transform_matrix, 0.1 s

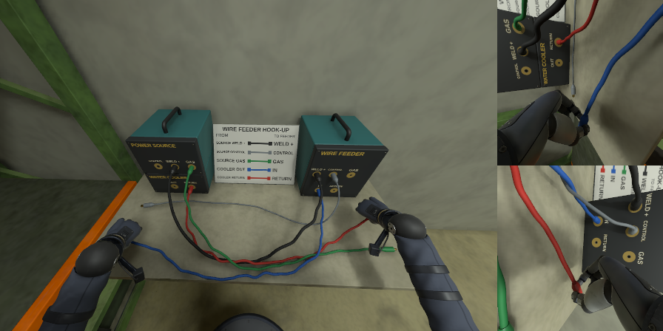R 483 -476 56, 27 -63 -73, 85 50 -12, 3, tips 15 34 124, 16 60 125, 7 44 65, -9 41 58, -21 40 52. L 386 431 65, 11 68 -72, -95 28 12, 3, tips 18 -35 124, 15 -61 125, 7 -44 65, -10 -41 58, -22 -41 53. Base. Head 0 42. Camera 134 0 636, 74 0 -67, 0 -100 0
right matrix: -0.446 0.855 0.265 0.483 0.593 0.505 -0.627 -0.476 -0.670 -0.122 -0.732 0.056; gripper: 0.003; thumb: 0.015 0.034 0.124; index: 0.016 0.060 0.125; middle: 0.007 0.044 0.065; ring: -0.009 0.041 0.058; little: -0.021 0.040 0.052
left matrix: -0.288 -0.952 0.107 0.386 -0.675 0.281 0.682 0.431 -0.679 0.124 -0.723 0.065; gripper: 0.003; thumb: 0.018 -0.035 0.124; index: 0.015 -0.061 0.125; middle: 0.007 -0.044 0.065; ring: -0.010 -0.041 0.058; little: -0.022 -0.041 0.053
base: 0.000 0.000 0.000
head: 0.001 0.733

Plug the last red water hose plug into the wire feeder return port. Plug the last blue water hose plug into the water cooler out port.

right matrix: -0.542 0.781 0.311 0.488 0.533 0.605 -0.591 -0.463 -0.650 -0.155 -0.744 0.063; gripper: 0.000; thumb: 0.019 0.063 0.111; index: 0.022 0.031 0.111; middle: 0.007 0.045 0.063; ring: -0.010 0.041 0.057; little: -0.021 0.041 0.052
left matrix: -0.421 -0.893 0.157 0.412 -0.631 0.412 0.657 0.421 -0.652 0.178 -0.737 0.077; gripper: 0.000; thumb: 0.022 -0.065 0.111; index: 0.021 -0.034 0.112; middle: 0.007 -0.045 0.063; ring: -0.010 -0.041 0.057; little: -0.021 -0.041 0.052
